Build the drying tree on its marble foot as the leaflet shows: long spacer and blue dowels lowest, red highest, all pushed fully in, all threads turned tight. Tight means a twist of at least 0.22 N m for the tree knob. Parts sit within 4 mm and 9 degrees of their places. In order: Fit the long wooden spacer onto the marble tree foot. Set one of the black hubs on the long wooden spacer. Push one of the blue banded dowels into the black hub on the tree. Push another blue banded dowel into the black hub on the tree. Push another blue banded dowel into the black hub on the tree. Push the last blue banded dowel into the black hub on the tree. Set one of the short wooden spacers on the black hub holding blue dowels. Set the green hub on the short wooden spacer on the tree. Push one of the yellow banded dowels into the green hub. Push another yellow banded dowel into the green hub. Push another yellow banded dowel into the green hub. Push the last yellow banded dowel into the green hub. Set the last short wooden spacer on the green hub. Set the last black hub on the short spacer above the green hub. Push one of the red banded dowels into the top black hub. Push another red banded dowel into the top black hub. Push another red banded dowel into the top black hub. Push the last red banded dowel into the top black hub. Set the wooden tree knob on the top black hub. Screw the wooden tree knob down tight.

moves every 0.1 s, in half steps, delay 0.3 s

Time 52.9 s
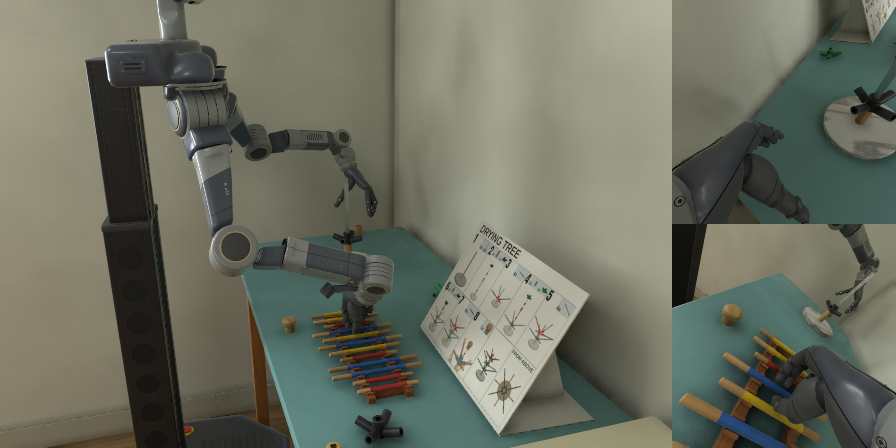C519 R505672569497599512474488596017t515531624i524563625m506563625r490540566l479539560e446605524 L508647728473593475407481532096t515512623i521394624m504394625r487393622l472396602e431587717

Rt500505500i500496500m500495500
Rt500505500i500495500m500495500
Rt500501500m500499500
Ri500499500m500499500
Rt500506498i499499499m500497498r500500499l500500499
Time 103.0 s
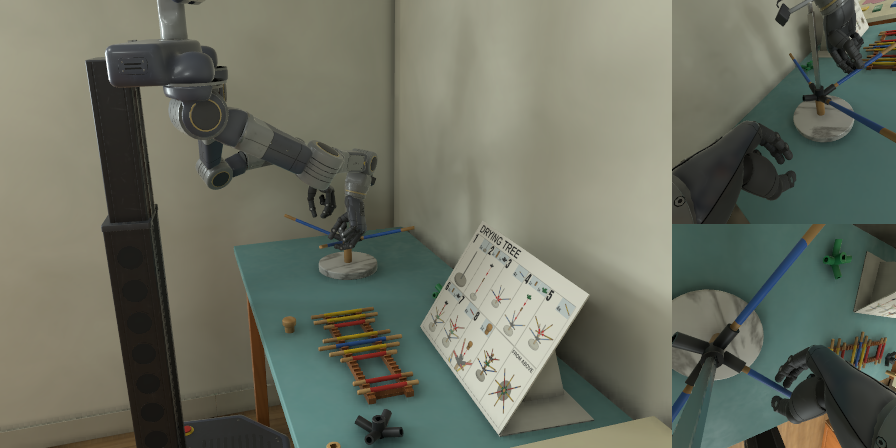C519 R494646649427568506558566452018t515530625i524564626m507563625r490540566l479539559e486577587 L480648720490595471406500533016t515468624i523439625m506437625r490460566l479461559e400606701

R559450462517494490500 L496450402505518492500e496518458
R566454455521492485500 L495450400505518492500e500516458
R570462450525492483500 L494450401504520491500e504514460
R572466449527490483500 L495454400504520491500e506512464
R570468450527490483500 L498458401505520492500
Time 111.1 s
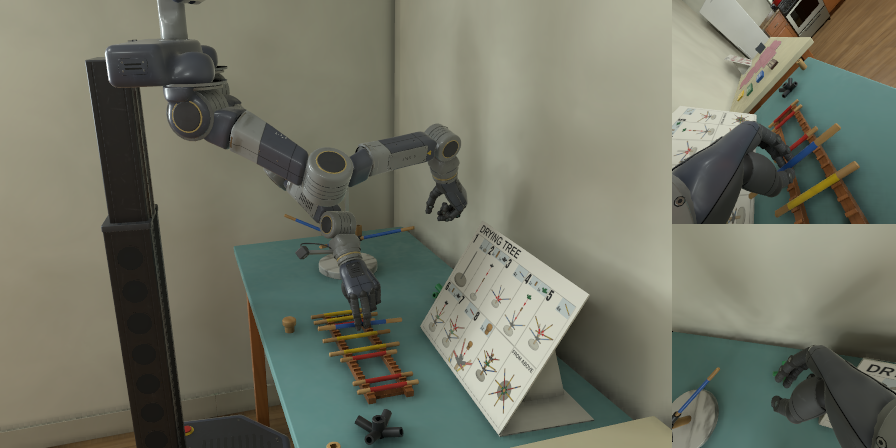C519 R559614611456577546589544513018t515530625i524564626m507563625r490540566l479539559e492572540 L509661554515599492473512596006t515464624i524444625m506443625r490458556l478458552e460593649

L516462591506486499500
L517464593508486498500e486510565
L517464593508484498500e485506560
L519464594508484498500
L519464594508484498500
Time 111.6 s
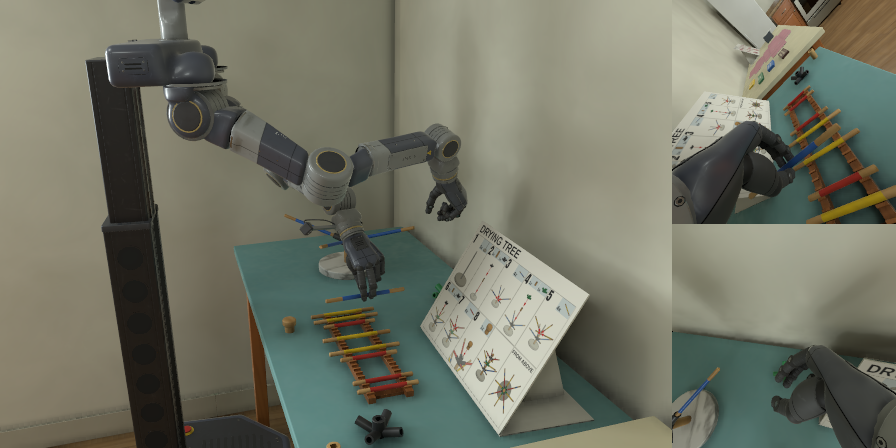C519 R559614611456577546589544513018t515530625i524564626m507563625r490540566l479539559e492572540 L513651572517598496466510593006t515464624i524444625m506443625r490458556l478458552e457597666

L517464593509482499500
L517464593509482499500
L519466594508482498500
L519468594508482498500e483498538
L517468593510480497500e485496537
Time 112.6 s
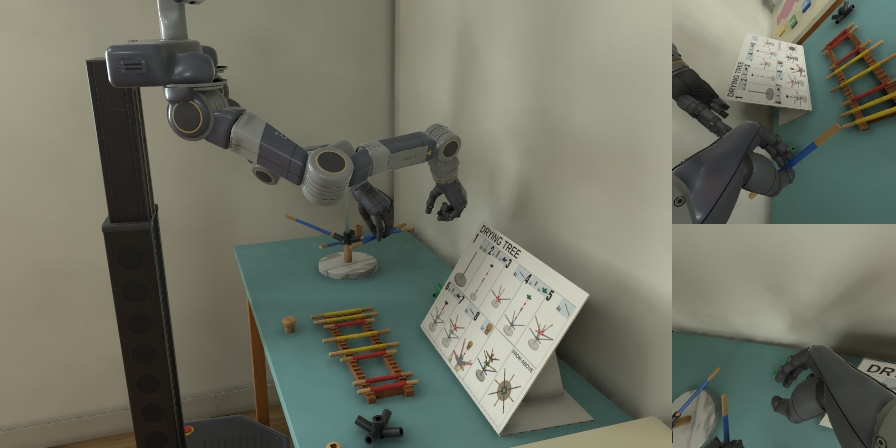C519 R559614611456577546589544513018t515530625i524564626m507563625r490540566l479539559e492572540 L524632626520596517436500577006t515464624i524444625m506443625r490458556l478458552e445600691

L508480598507482496500
L505484597507482496500
L501488598509482495500
L496494598509482495500e467502522
L493500600507482496500e463502520
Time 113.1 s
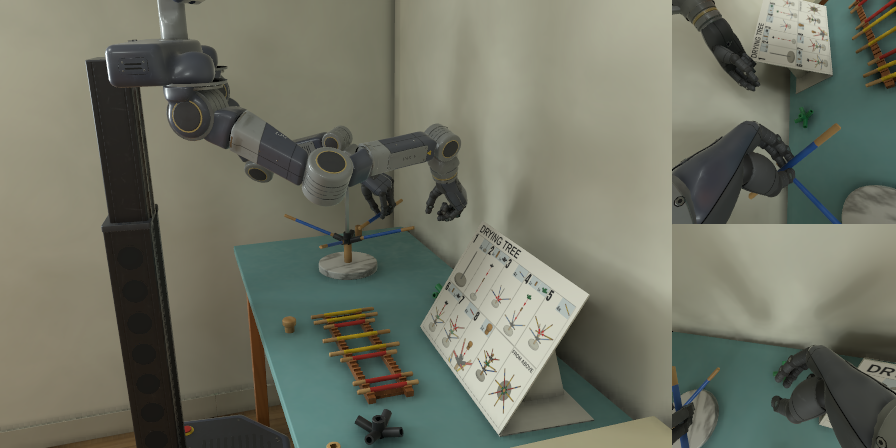C519 R559614611456577546589544513018t515530625i524564626m507563625r490540566l479539559e492572540 L527626653520594527423498564006t515464624i524444625m506443625r490458556l478458552e437600698

L490506600507484496500e459506513
L486512597508484493500e455510506
L480518594508484493500
L476524592507486496500
L474530588507486496500
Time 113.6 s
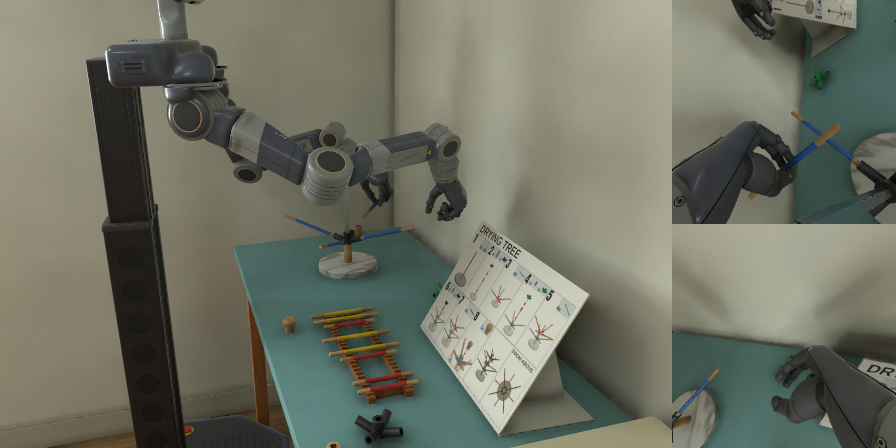C519 R559614611456577546589543513018t515530625i524564626m507563625r490540566l479539559e492572540 L526626681519591536414498551006t515464624i524444625m506443625r490458556l478458552e427601703

L472534585507486496500
L470538570505488497500
L473540552505490497500
L479538527e475510482
L485534502502498499500
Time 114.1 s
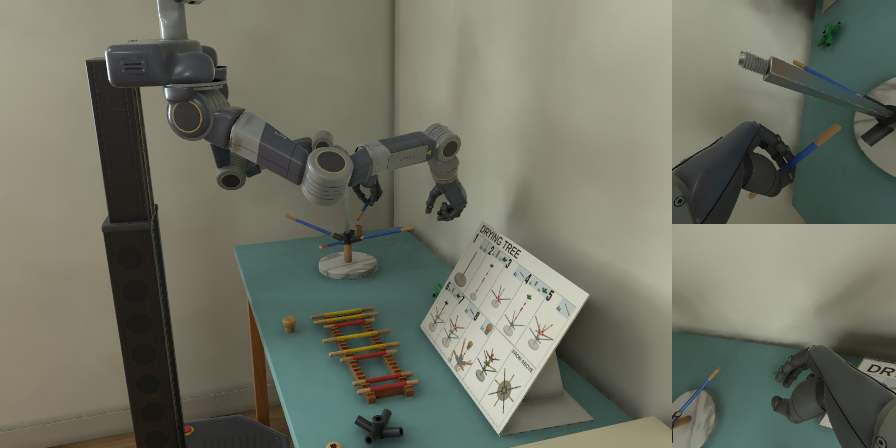C519 R559614611456577546589544513018t515530625i524564626m507563625r490540566l479539559e492572540 L520633703518588543408500539006t515464624i524444625m506443625r490458556l478458552e413606700

L490522492
hold
hold
hold
hold
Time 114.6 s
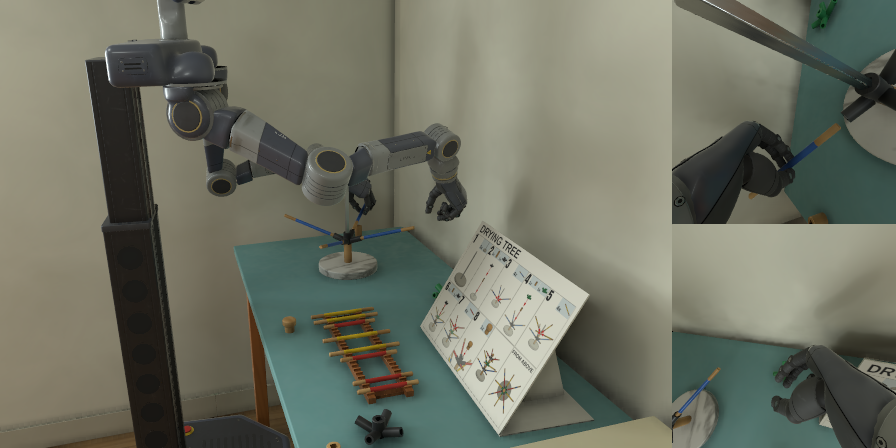C519 R559614611456577546589543513018t515530625i524564626m507563625r490540566l479539559e492572540 L515642710518587546406500535006t515464624i524444625m506443625r490458556l478458552e406609694

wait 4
L498500497
hold
hold
L498498497
L497498490503498498500
L495496484506498499500
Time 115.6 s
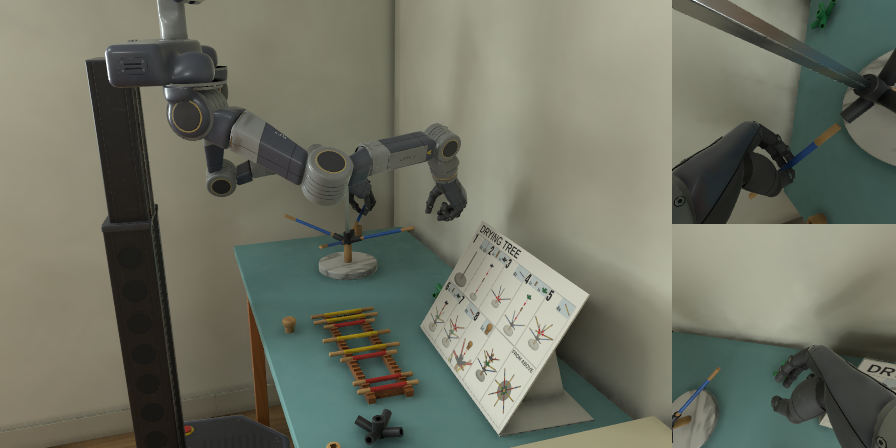C519 R559614611456577546589544513018t515530625i524564626m507563625r490540566l479539559e492572540 L515643709518587546406500535006t515464624i524444625m506443625r490458556l478458552e406610694

L494494487504500500500
hold
hold
hold
hold
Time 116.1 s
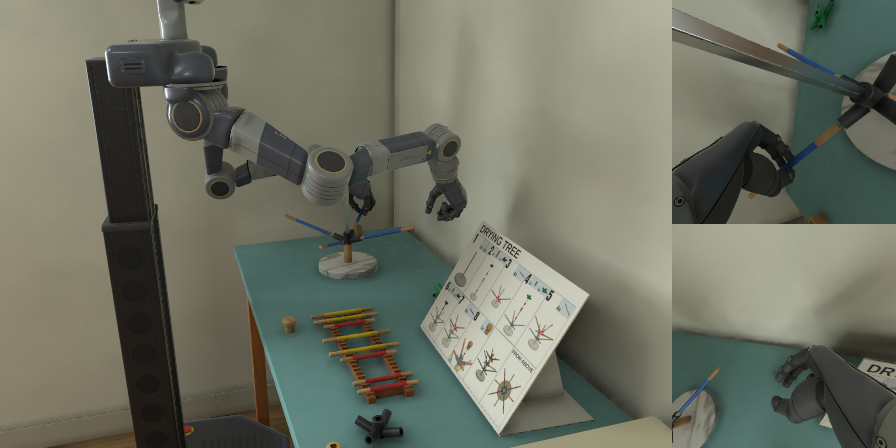C519 R559614611456577546589544513018t515530625i524564626m507563625r490540566l479539559e492572540 L515642707518585549406500535006t515464624i524444625m506443625r490458556l478458552e406611691

L496500498502500499500
L495500496
L496500493
L497500495
L497500495
L495500496
L495500496
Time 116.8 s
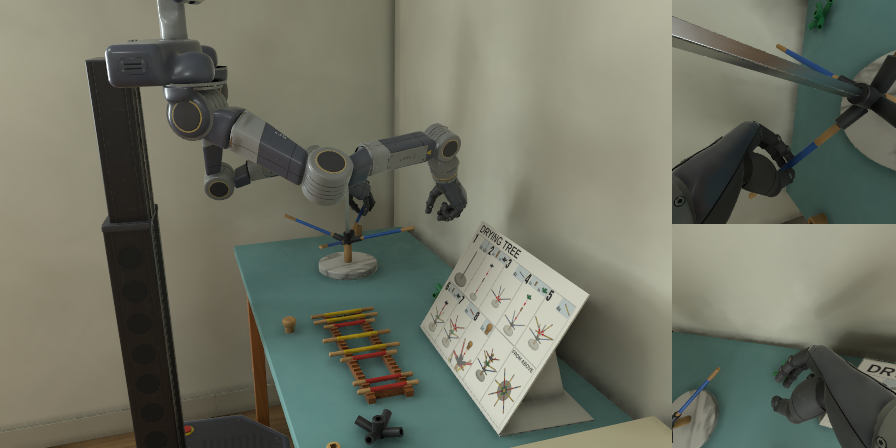C519 R559614611456577546589544513018t515530625i524564626m507563625r490540566l479539559e492572540 L514642706518585549406500535006t515464624i524444625m506443625r490458556l478458552e405611690

hold
hold
hold
hold
L496500498
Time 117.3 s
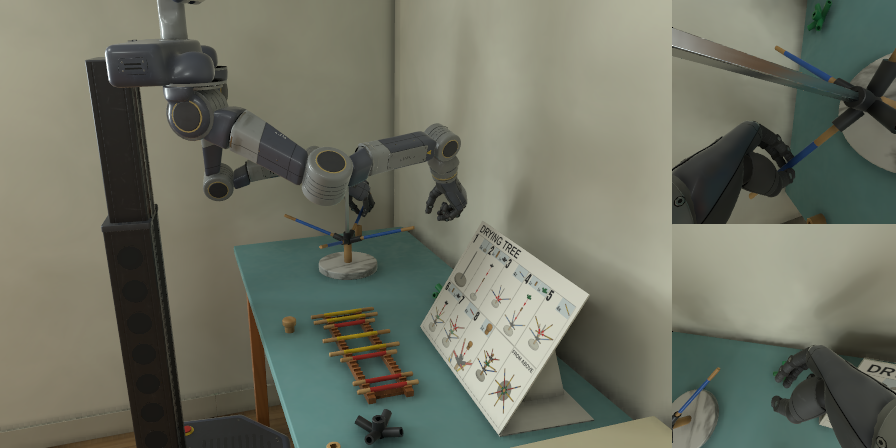C519 R559614611456577546589544513018t515530625i524564626m507563625r490540566l479539559e492572540 L514642705518585549406500535006t515464624i524444625m506443625r490458556l478458552e405611689

L496502493
L495504489
L493506488498502501500
L493506488
L493508488497500499500
L493508485496500500500t500490497i499503499m500505498r499499499l500500499
L494506487
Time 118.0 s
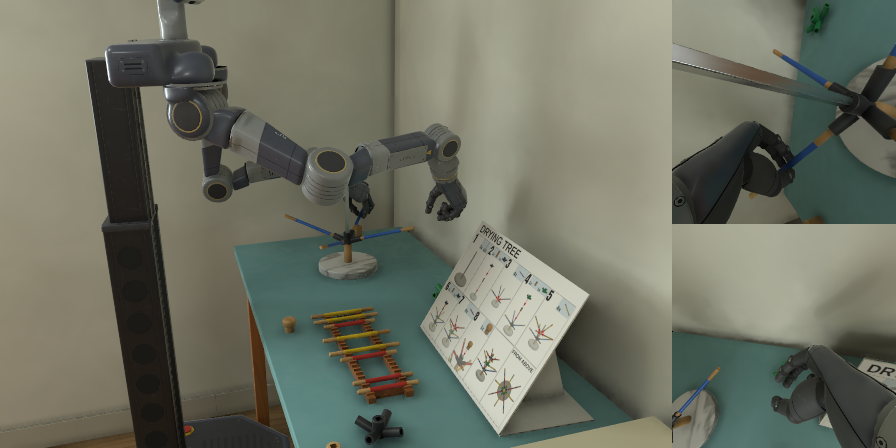C519 R559614611456577546589544513018t515530625i524564626m507563625r490540566l479539559e492572540 L513644703518585549406500535006t515464624i524444625m506443625r490458556l478458552e404612687

L493506488
L493504488
hold
hold
hold
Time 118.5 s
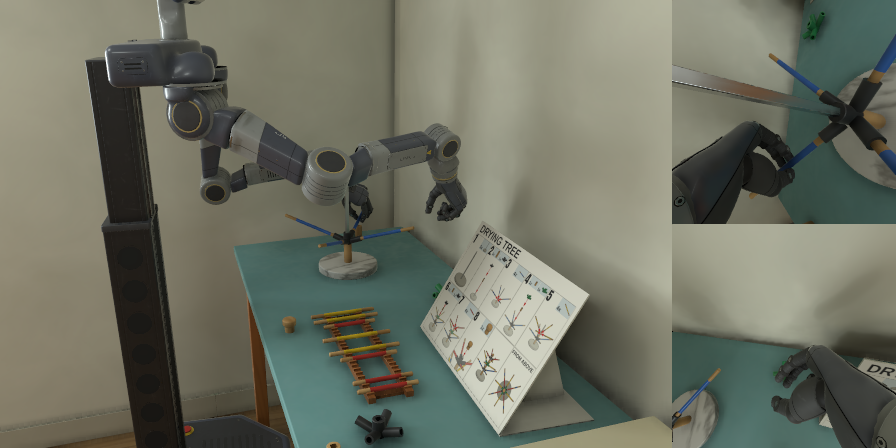C519 R559614611456577546589544513018t515530625i524564626m507563625r490540566l479539559e492572540 L512646700518587547407500536006t515464624i523444625m506443625r490457556l478458551e403613684

Lt501495499i500502500m500503499
Lt501500500i500501500m500501500
Lt500501500i500499500m500498500
Lt500502500i500497500m500497500
Lt500503500i500495500m500496500
Lt500504500m500496500
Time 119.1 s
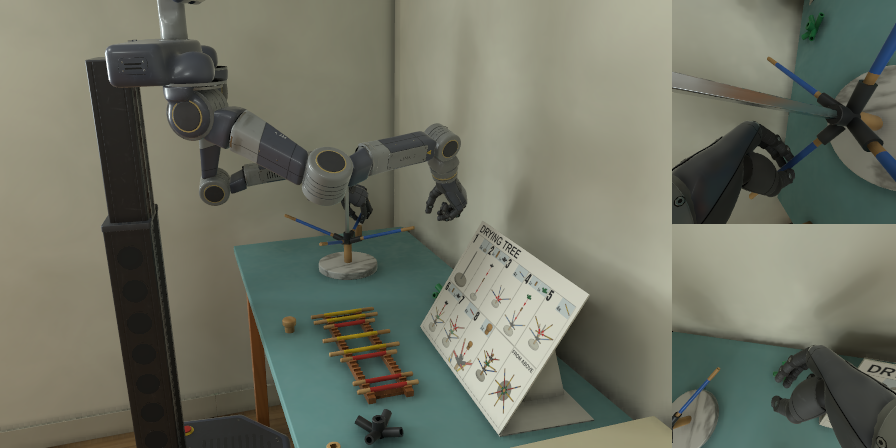C519 R559614611456577546589544513018t515530625i524564626m507563625r490540566l479539559e492572540 L512646699518586547406500535006t514464624i523443626m506443626r490457556l478458551e403613683

Lt500502500i500496500m500496500r500501502l500501501
Lt501501500r500502506l501502506
Lr500501505l500501504
Lr500501503l501501503
L495484499t500501500r500500502l500500502
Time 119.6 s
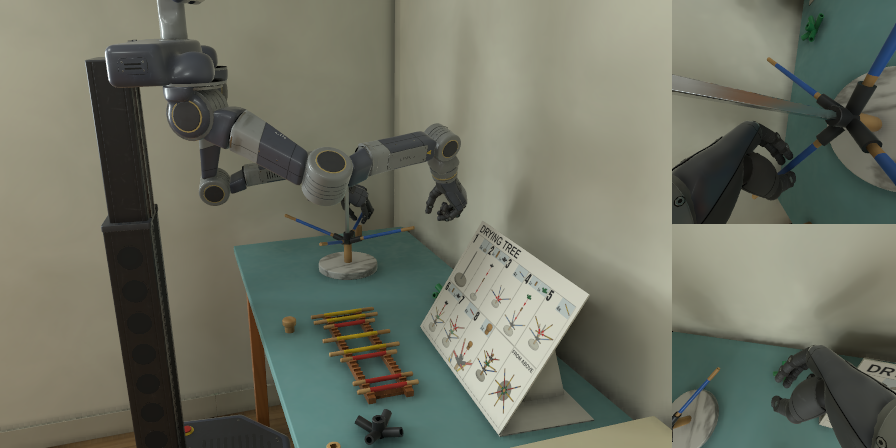C519 R559614611456577546589544513018t515530625i524564626m507563625r490540566l479539559e492572540 L512646699518587547407500536016t514469624i523438626m506438626r490457556l478459551e403613683

L493456497499498498500
L489436505492490495500r500500502
L479434520482482494500r500500502l501500502e501496513
L472444535477476493500r500500502e495496510
L469458549476472491500r500500502e492498502
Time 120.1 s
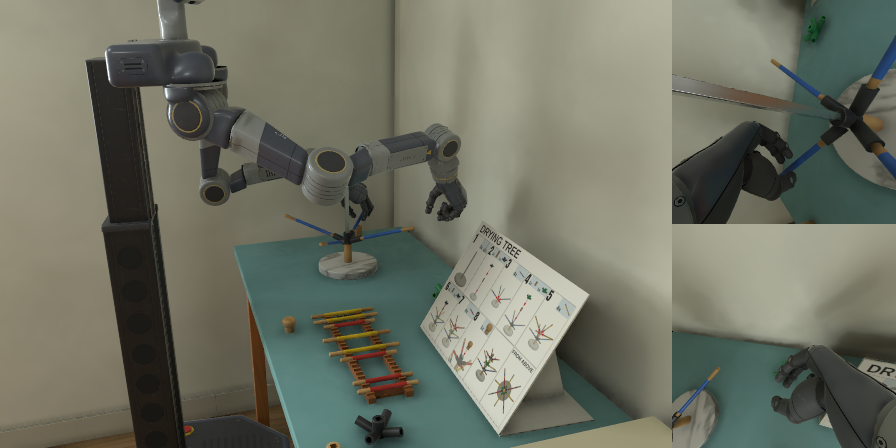C519 R559614611456577546589544513018t515530625i524564626m507563625r490540566l479539559e492572540 L512644699518587547406500535018t515469624i523437626m506436626r490459562l478460556e403613683

L468472555476472491500l500500501
L470480555477474493500
L472486557477474493500r500501501
L474492558476474491500
L476500557474474492500
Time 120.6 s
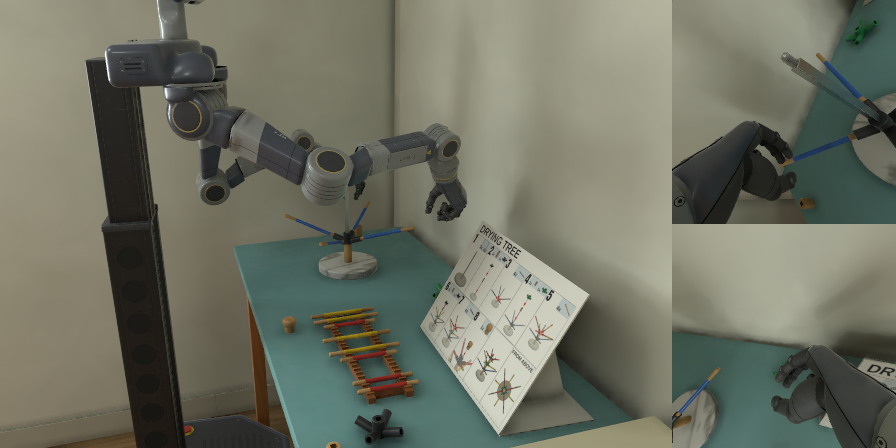C519 R559614611456577546589543513018t515530625i524564626m507563625r490540566l479539559e492572540 L505629708516593532402513512019t515470624i523437626m506436626r490459565l478460559e401613683

L479506557475472494500
L483510557477472493500
L485514556477474493500
L486518553477474493500
L487522552477474493500
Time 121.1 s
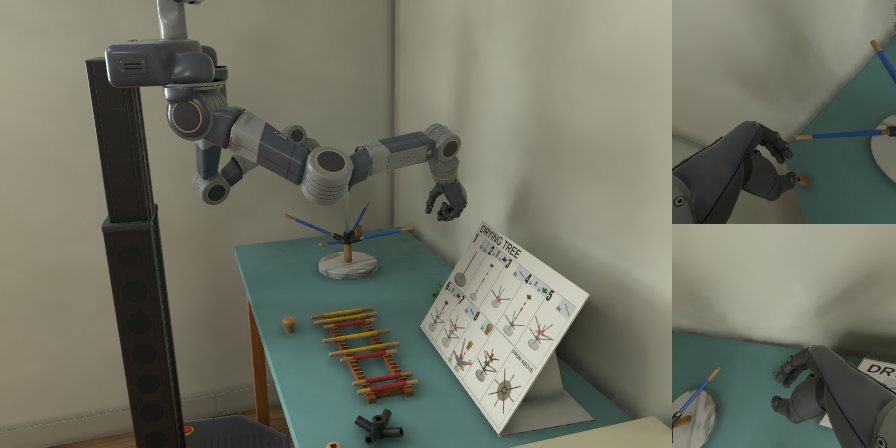C519 R559614611456577546589544513018t515530625i524564626m507563625r490540566l479539559e492572540 L498628723517598514403519484019t515470624i523437626m506436626r490460566l478460559e400613684

L490526553476474491500e499492522
L494528553476472491500
L497534549477472493500
L502538546477474493500
L505542544475474494500
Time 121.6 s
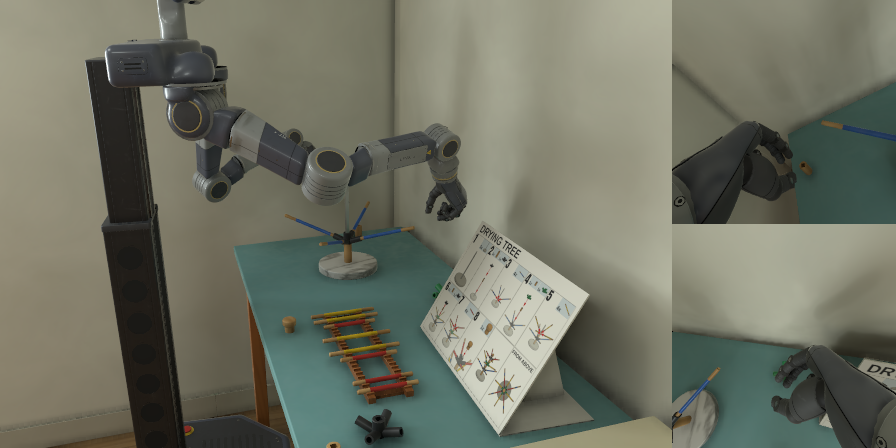C519 R559614611456577546589543513018t515530625i524564626m507563625r490540566l479539559e492572540 L496633738522597496412519456019t515470624i523437626m506436626r490460566l478460559e400612687

L511548540475474494500
L517554532477474493500
L524558525477474493500
L526558512480476494500
L527554498485480495500
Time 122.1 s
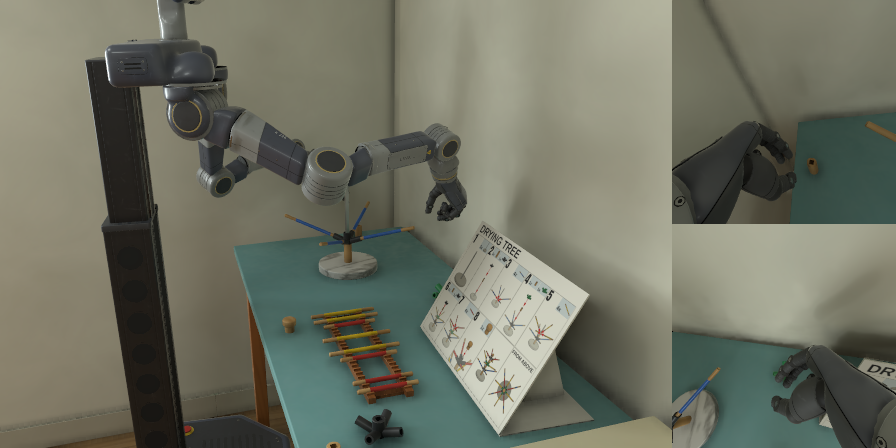C519 R559614611456577546589543513018t515530625i524564626m507563625r490540566l479539559e492572540 L497645750531593480427510432019t515470624i523437626m506436626r490460566l478460559e403610693

L522540489491488496500
L509516492496494498500
hold
hold
hold
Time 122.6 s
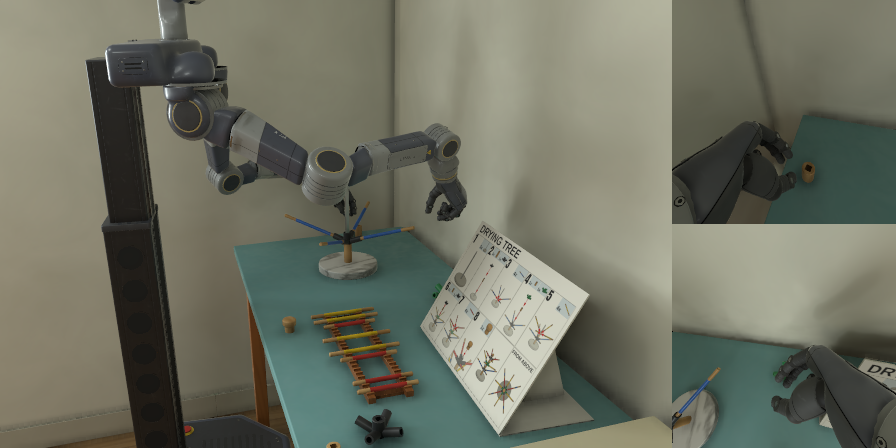C519 R559614611456577546589543513018t515530625i524564626m507563625r490540566l479539559e492572540 L504659753540587471441501419019t515470624i523437626m506436626r490460566l478460559e409609696

hold
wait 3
L498498497
hold
L499498498
hold
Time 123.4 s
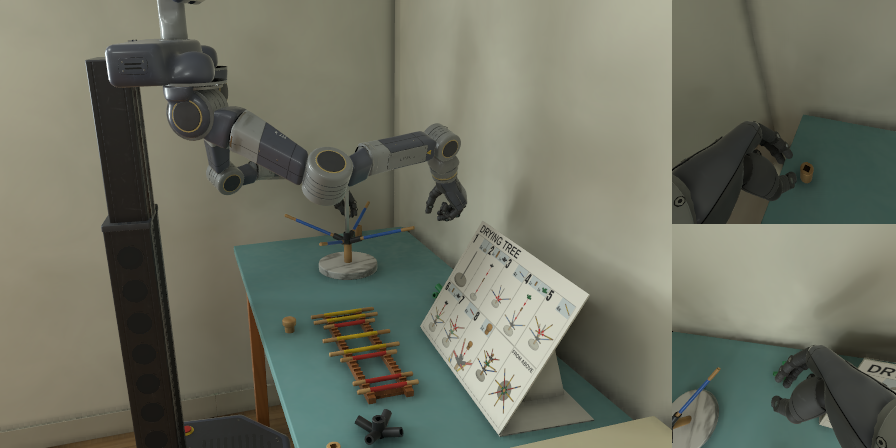C519 R559614611456577546589544513018t515530625i524564626m507563625r490540566l479539559e492572540 L505660752541587471443500418019t515470624i523437626m506436626r490460566l478460559e409609695

hold
Lt500508500i500492500m500492500
Lt500512500i500488500m500488500
hold
hold
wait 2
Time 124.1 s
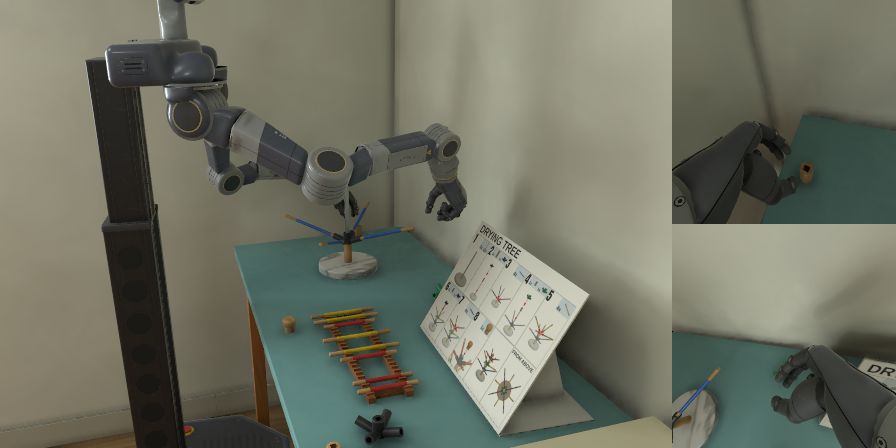C519 R559614611456577546589544513018t515530625i524564626m507563625r490540566l479539559e492572540 L505660752541587471443500418036t515479624i524427626m506427626r490460566l478460559e409609695

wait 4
L508516490
L517532482
L521536480
L520532483e514494512
L518528487500500500500e514492512
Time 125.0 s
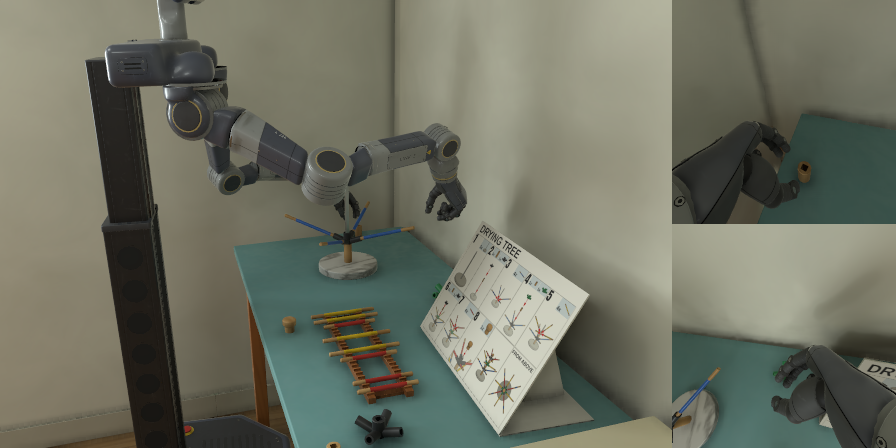C519 R559614611456577546589543513018t515530625i524564626m507563625r490540566l479539559e492572540 L507662751541586471442500418043t515482624i524425626m506424626r490460566l478460559e409609695

L513524490
L508512493
hold
hold
hold
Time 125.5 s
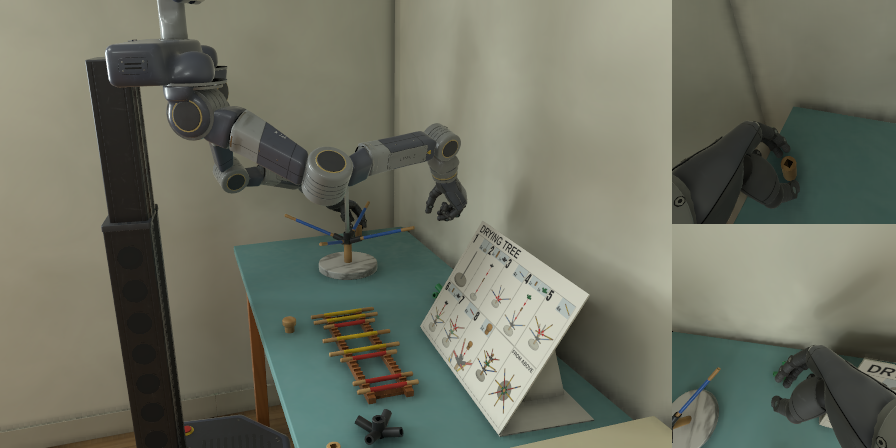C519 R559614611456577546589543513018t515530625i524564626m507563625r490540566l479539559e492572540 L512670748541586471442500418043t515482624i524425626m506424626r490460566l478460559e413608697

Lt500495500i500506499m500506499
hold
Lt500495500i500505500m500506500
Lt500496500i500504500m500505500
Lt500496500i500504500m500505500
Lt500496500i500504500m500505500
Lt500496500i500504500m500505500
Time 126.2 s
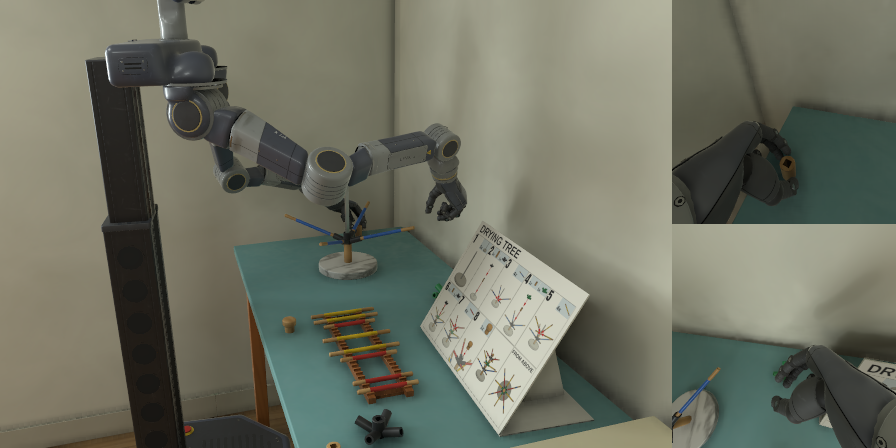C519 R559614611456577546589544513018t515530625i524564626m507563625r490540566l479539559e492572540 L512671747541587471442500418032t515477624i524430625m506430625r490460566l478460559e413608697

Lt500496500i500504500m500505500
Lt500496500i500504500m500505500
Lt500501500i500504500m500500499
Lt500497499i500501500m500502499
Lt500492498i500501499m500503498r500500499
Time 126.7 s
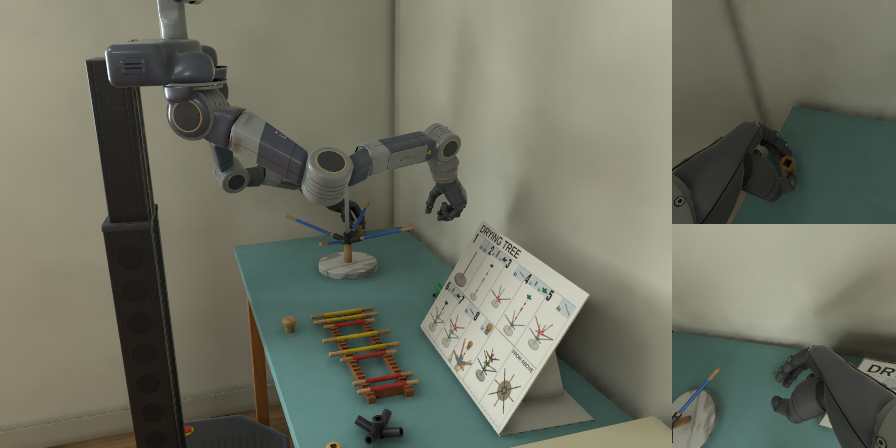C519 R559614611456577546589544513018t515530625i524564626m507563625r490540566l479539559e492572540 L512671747541587471442500418021t515472625i524436625m506437626r490460566l478460559e413608697

Lt501489498i499502499m500505499r500500497l501500497
Lt501492498m500504499
L499494498r500500497
L499488498r500500497l501500498
L499476498l500500498
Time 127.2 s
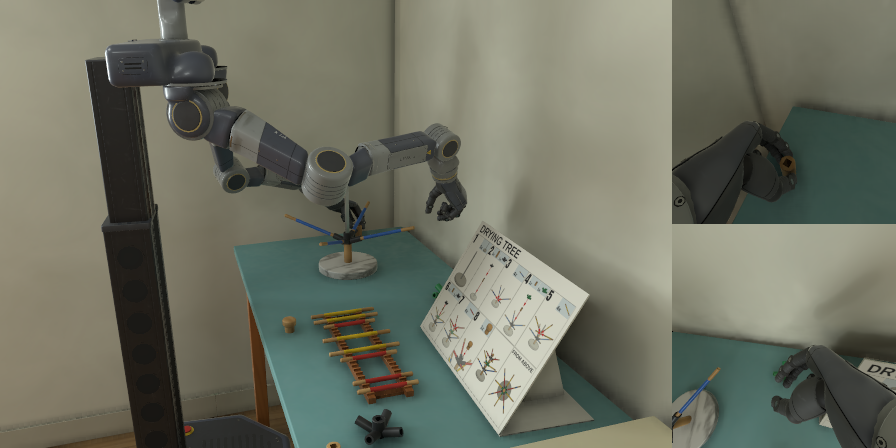C519 R559614611456577546589544513018t515530625i524564626m507563625r490540566l479539559e492572540 L512671747541587471442500418019t515471624i524437625m506438625r490460565l478460558e413608697

L499464498r500500497l500500498
L497456499
L497456499t500494499r500499498l500499498
L499466498
L499484498
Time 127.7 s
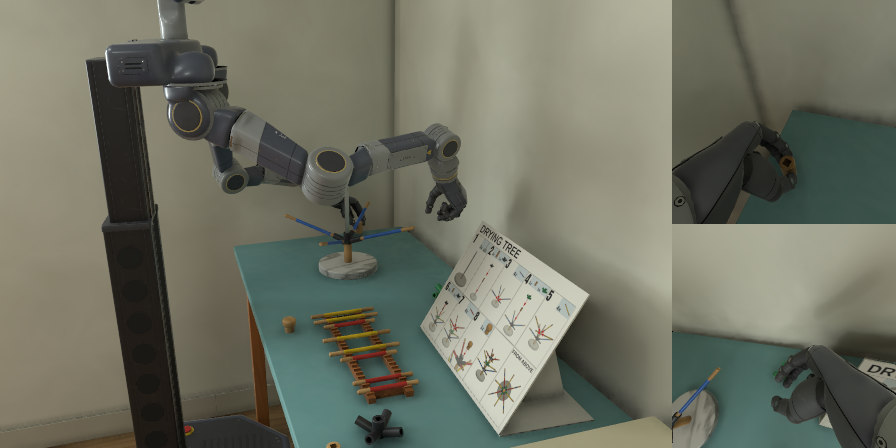C519 R559614611456577546589544513018t515530625i524564626m507563625r490540566l479539559e492572540 L512666747541587471442500418018t515471624i523437625m507438626r490460560l479460554e412608696

Li500503499r500499499
L497498499
hold
hold
hold
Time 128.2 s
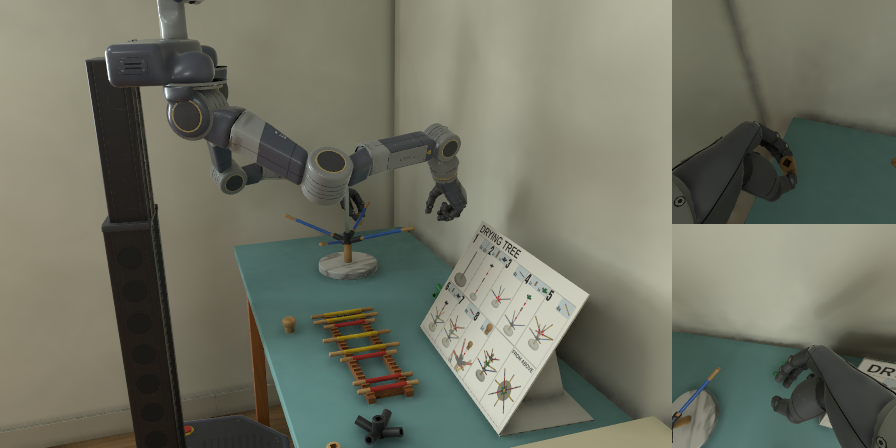C519 R559614611456577546589544513018t515530625i524564626m507563625r490540566l479539559e492572540 L512659747541587471442500418019t515471624i523437625m507438626r490459558l478459553e411608696

L498466489500504500500
L496432479500508500500
L494414471500516500500e487496510
L495408465500526500500t500491498m499505498r500499499l500499499
L496406463500532500500t500490497i499503499m499506497
L497406460500534500500i499504499r500499499
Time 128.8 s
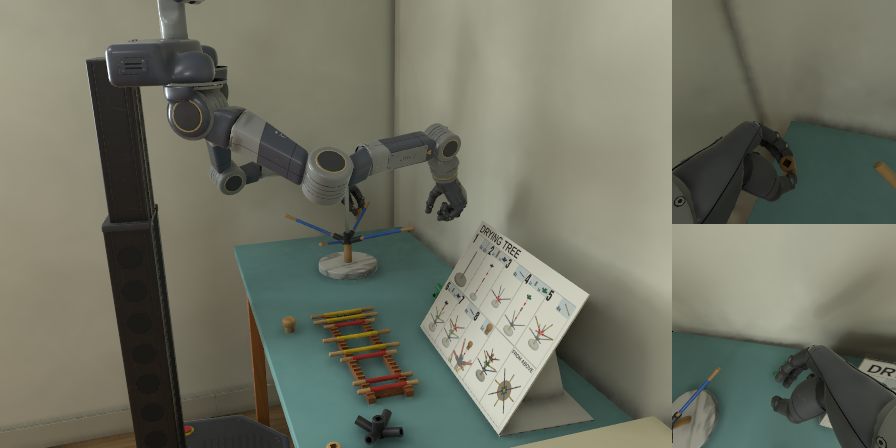C519 R559614611456577546589544513018t515530625i524564626m507563625r490540566l479539559e492572540 L512652745540587470440500420019t515471624i524438625m507438626r490459558l478459552e410609695

L496408458501536502500r500499499
L495410456501536502500e505472546
L495414456500536500500l500500499
L495416456500536500500
L497418453500536500500
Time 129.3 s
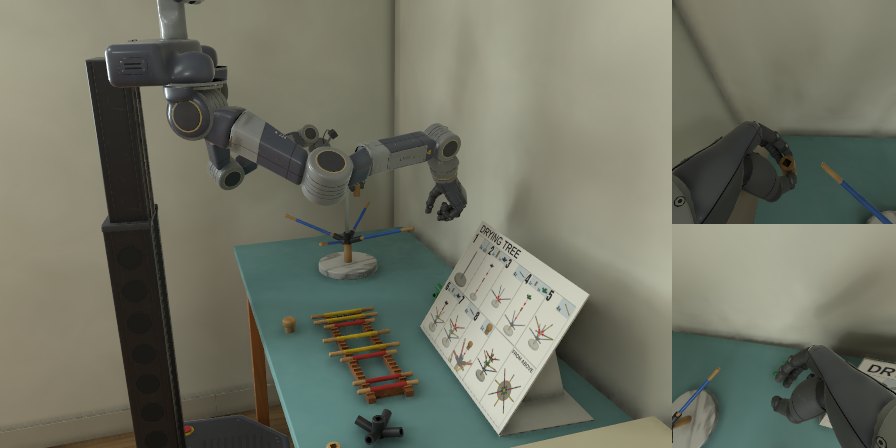C519 R559614611456577546589544513018t515530625i524564626m507563625r490540566l479539559e492572540 L510628735530587461421500439018t515471624i523438625m506439625r490457557l478458552e409605701

L495420449500536500500
L494422448500536500500
L494426443501536502500e526458538
L495430438501536502500e528460534
L493434431500534500500e532466525
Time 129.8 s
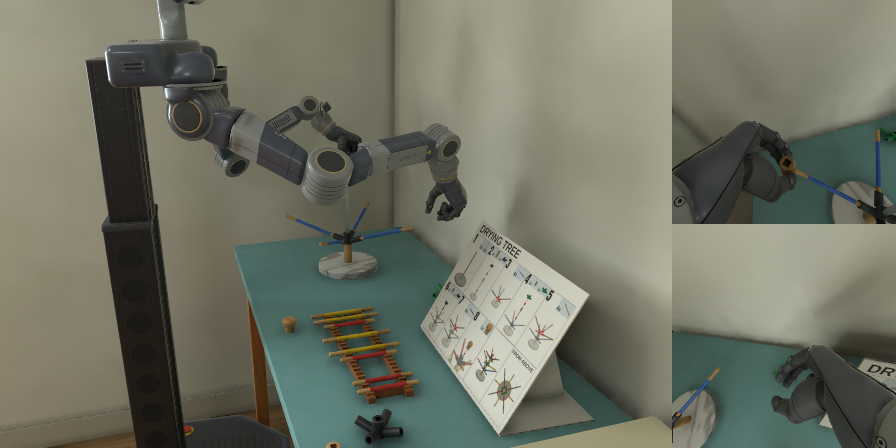C519 R559614611456577546589543513018t515530625i524564626m507563625r490540566l479539559e492572540 L509606723516588454405500468018t515471624i523438625m506439625r490457556l478458551e412597712

L492444421500534500500e534474517
L492458414500534500500e534480510
L492480409500532500500e529492498
L491502412500530500500e524504490
L492524430500524500500e514514484
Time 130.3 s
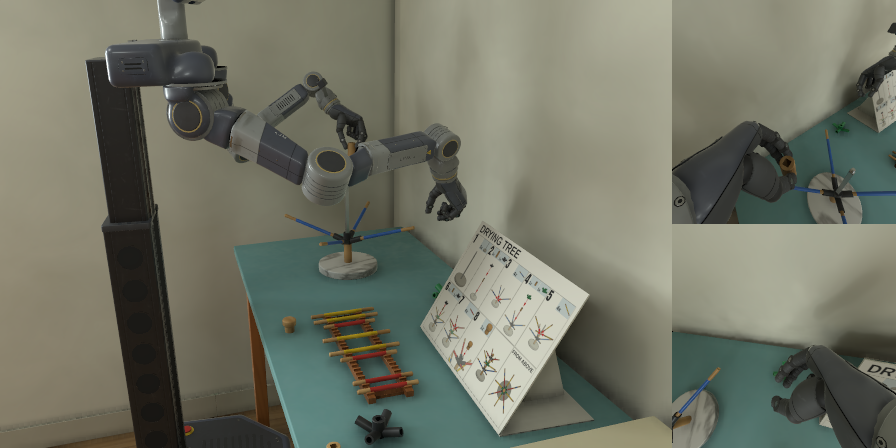C519 R559614611456577546589544513018t515530625i524564626m507563625r490540566l479539559e492572540 L507588705499588453400500501018t515471624i523438625m506439625r490457556l478458551e419588720

L495540454500518500500
L498540478500510500500
L498534492500504500500
L497520499
hold
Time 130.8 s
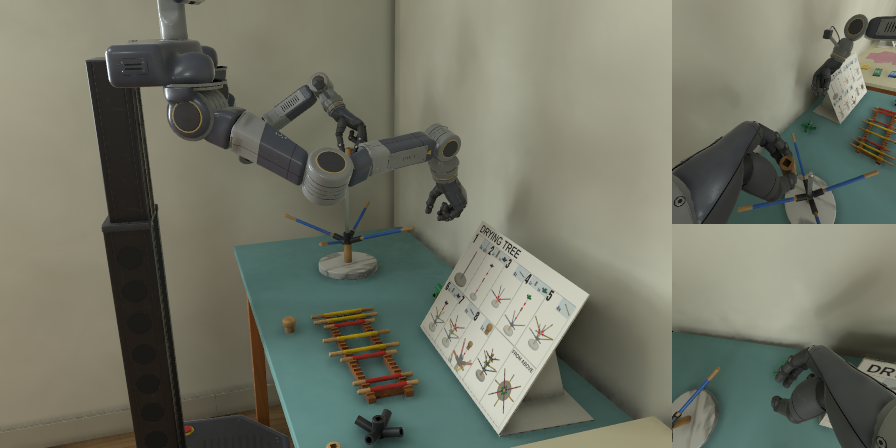C519 R559614611456577546589544513018t515530625i524564626m507563625r490540566l479539559e492572540 L505590685488589455403499526018t515471624i523438625m506439625r490457556l478458551e423590717

L497498499500500500500
hold
hold
hold
hold
L493504481499500498500
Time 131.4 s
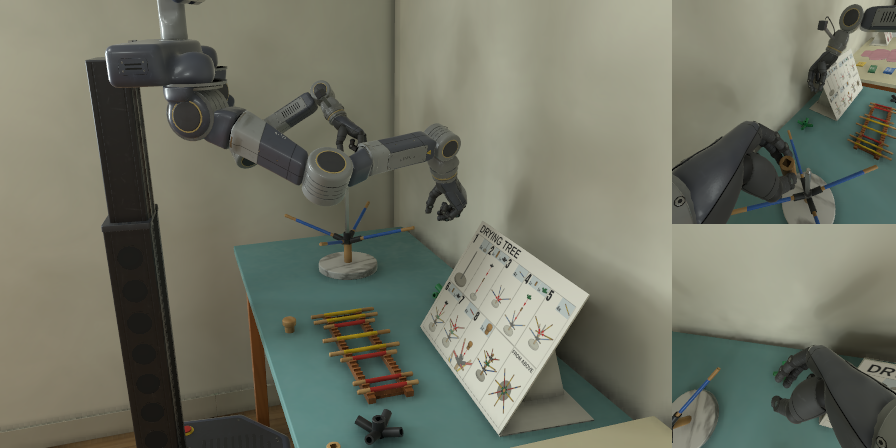C519 R559614611456577546589544513018t515530625i524564626m507563625r490540566l479539559e492572540 L505595684486589456404499528018t515471624i523438625m506439625r490457556l478458551e422593715

L488510465498500497500
L486512457498500497500
L488510461498500497500
L492508475
L495506491
L497502499
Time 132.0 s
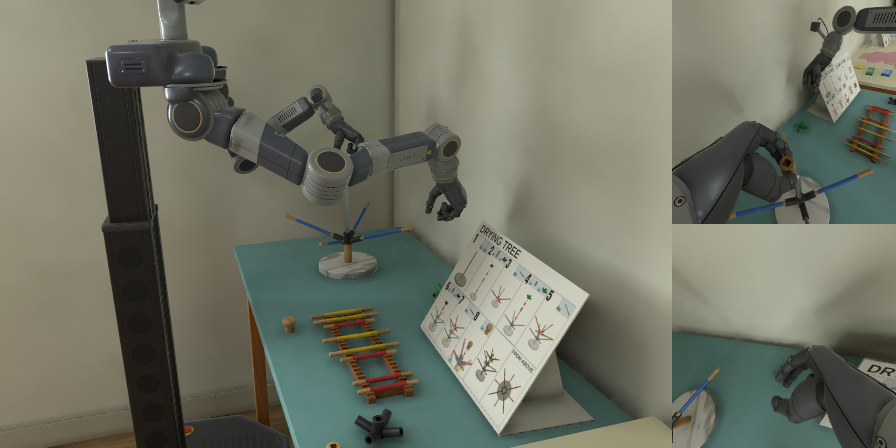C519 R559614611456577546589544513018t515530625i524564626m507563625r490540566l479539559e492572540 L504597678488588455404501528018t515471624i523438625m506439625r490457556l478458551e421596712

hold
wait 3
L497500499
L497502499499500498500
L497502499498500497500
L499504498
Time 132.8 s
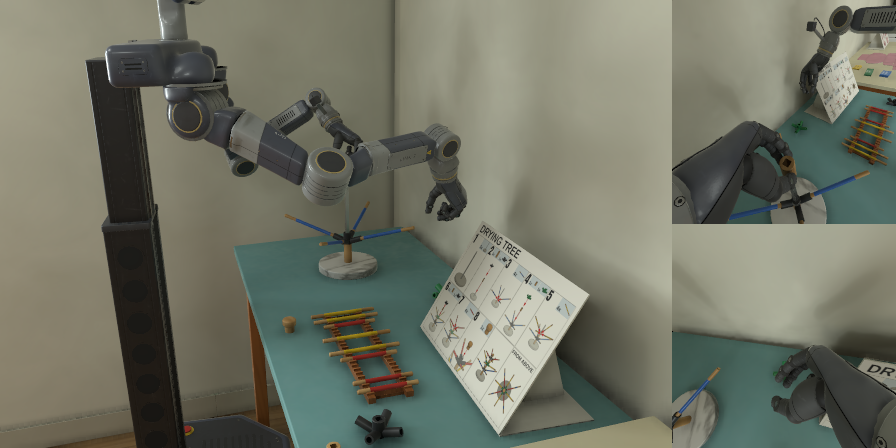C519 R559614611456577546589543513018t515530625i524564626m507563625r490540566l479539559e492572540 L503599675489588454404502528018t515471624i523438625m506439625r490457556l478458551e420598710

L499504498
L497506499
L497506499t499491498
L497506499
L497506499
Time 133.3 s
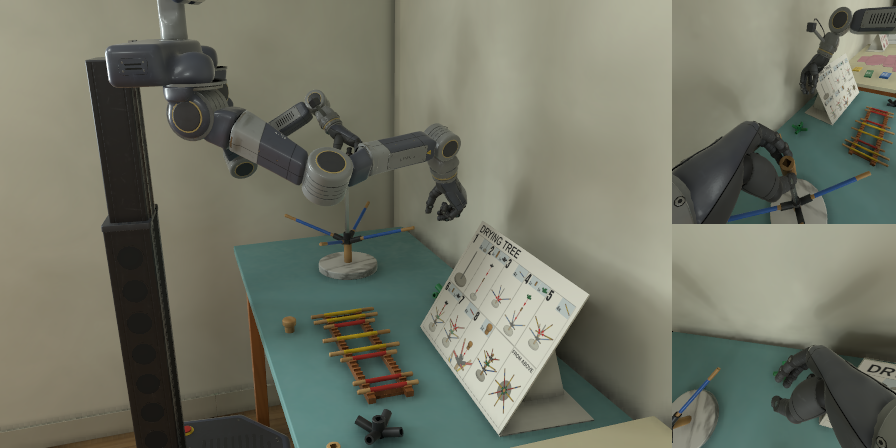C519 R559614611456577546589543513018t515530625i524564626m507563625r490540566l479539559e492572540 L503600675490588453404504528018t515471624i523438625m506439625r490457556l478458551e419599709

L497508499
L497508499
L499510498
L499510498
L497508499
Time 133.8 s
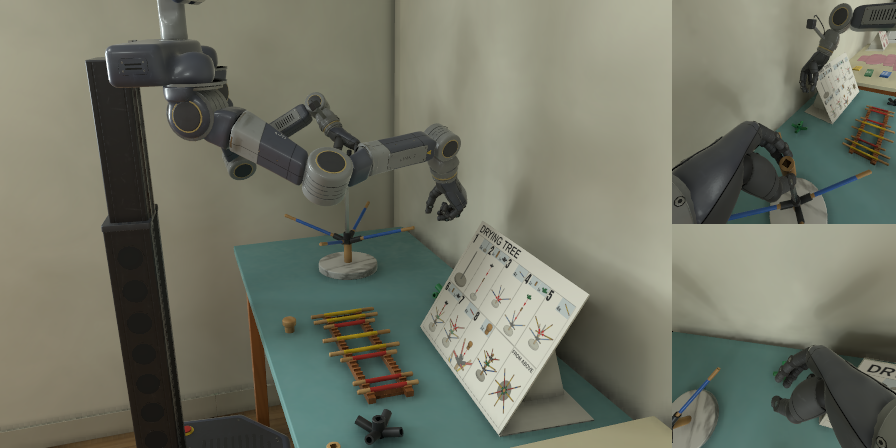C519 R559614611456577546589544513018t515530625i524564626m507563625r490540566l479539559e492572540 L503602675490588453404504528018t514471624i523438625m506439625r490457556l478458551e418600708

L497506499
L499508498
L499508498
L497508499t501490498e498498504
L497508499e498496504
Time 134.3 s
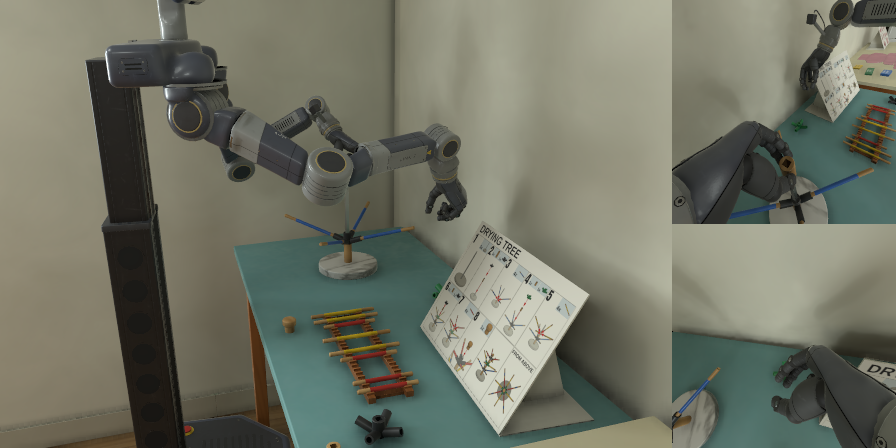C519 R559614611456577546589543513018t515530625i524564626m507563625r490540566l479539559e492572540 L503604675490588453404504528018t514471624i523438625m506439625r490457556l478458551e417601707

hold
hold
hold
L499520498
L497542499
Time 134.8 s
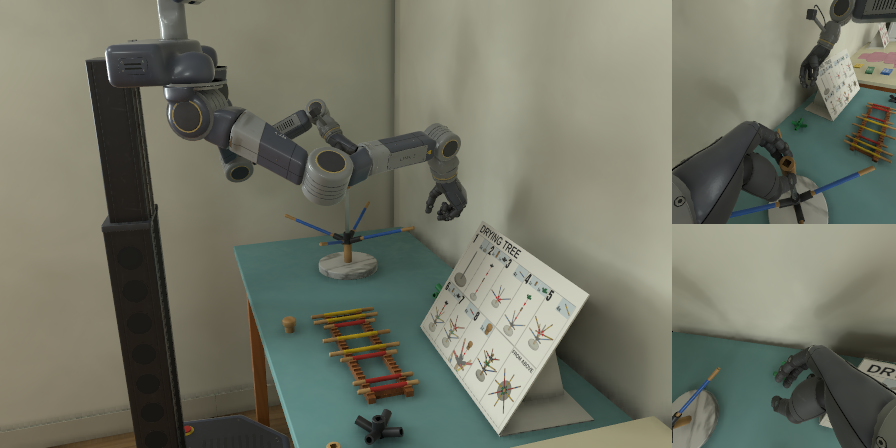C519 R559614611456577546589543513018t515530625i524564626m507563625r490540566l479539559e492572540 L503607675490588453404504528018t514471624i523438625m506439625r490457556l478458551e416601707

L497562499499498498500t501492498m500505498
L497572499t501494498i500503499m500504498l501500501
L497578499502496499500
L497580499m500504499r500500501
L497574499t500493499
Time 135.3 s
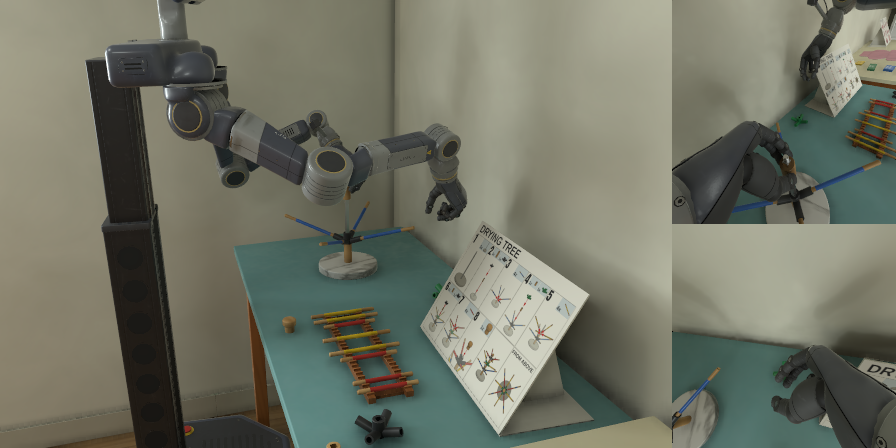C519 R559614611456577546589544513018t515530625i524564626m507563625r490540566l479539559e492572540 L503617675491587453404504527018t515471624i523438625m506439625r490457556l478458551e413605702

L497564499499498498500e487510478
L497550499
L497536499502498499500
L497524499
L497514499
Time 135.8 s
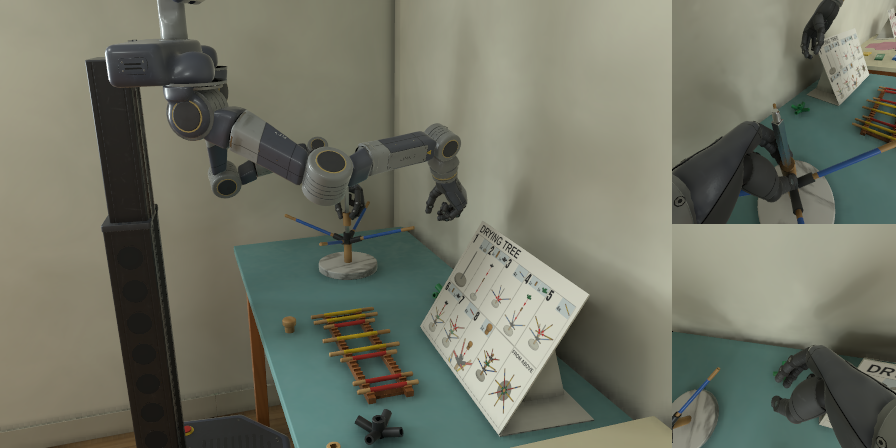C519 R559614611456577546589544513018t515530625i524564626m507563625r490540566l479539559e492572540 L503635675492588452403505525018t515472624i524438625m506439625r490457557l478458552e409610692

hold
L497502499t500492498
Lt500491498i499504499m500505498r499500499
Lt500490498
L497500499
Lr500500499l500500499
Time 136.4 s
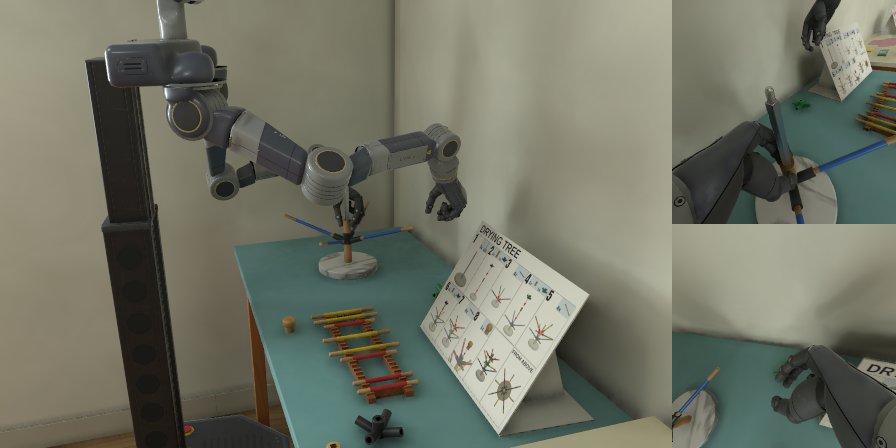C519 R559614611456577546589543513018t515530625i524564626m507563625r490540566l479539559e492572540 L503641676493588453403505524018t515471625i524438625m506439625r490457557l478458552e408611690

Lm500506498
hold
Rt500498500i499501500m500502500 Lt500492498m500505498
Rt500490500i499509500m500510500 Lt500497499i500502499m500502499
Rt500489500i500511500m500511500 Lt500501500i500499500m500499500
Lt500502500i500498500m500498500
Lt500503500i500497500m500497500
Lt500504500i500496500m500496500
Lt500509500i500490500m500489500r500501504l501502502
